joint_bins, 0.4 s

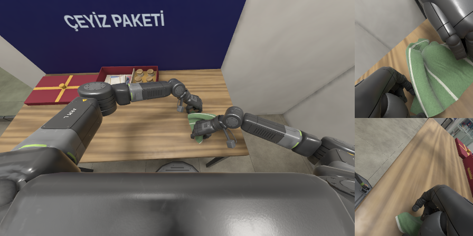R joints 34 53 -66 120 72 -53 -36, 282 -116 17, 0 1 -100, 2 100 1, 29, tips 15 16 124, 15 77 126, 6 43 75, -10 40 66, -22 39 59. L joints 69 11 -96 73 92 -41 -34, 439 -98 17, 0 0 -100, -2 100 0, 21, tips 15 -21 124, 15 -73 126, 7 -43 74, -10 -41 66, -21 -39 60. Torso joints 343. Base. Head 0 60. Camera 64 -2 618, 49 0 -87, 0 -100 0

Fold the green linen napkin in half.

128 127 128 127 128 129 127 78 128 128 128 128 128 128 128 128 128 128 128 128 128 128 128 130 127 123 128 131 131 128 58 128 128 128 128 128 128 128 128 128 128 128 128 128 128 128 127 128 128 128 128 128
